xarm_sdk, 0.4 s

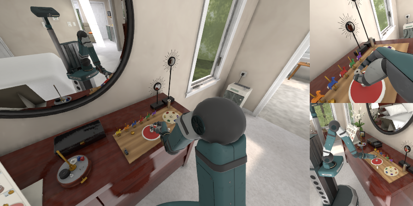R 536 190 98, 48 76 -44, 85 -53 0, 7, tips 15 32 124, 15 62 125, 7 45 63. Base. Camera 27 173 675, 80 0 -60, 0 -100 0
arm.set_servo_cartesian([535.8, 189.8, 98.1, 179.8, -63.8, 57.8])
arm.set_gripper_position(58)
arm.move_thumb(15.4, 32.1, 123.9)
arm.move_index(15.3, 62.4, 124.9)
arm.move_middle(6.9, 45.0, 63.0)
base.move(0.0, 0.0, 0.0)

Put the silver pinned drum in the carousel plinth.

arm.set_servo_cartesian([474.0, 296.7, 99.4, 179.7, -63.7, 71.7])
arm.set_gripper_position(0)
arm.move_thumb(16.1, 40.8, 121.6)
arm.move_index(17.3, 54.0, 122.7)
base.move(0.3, 0.0, 0.0)
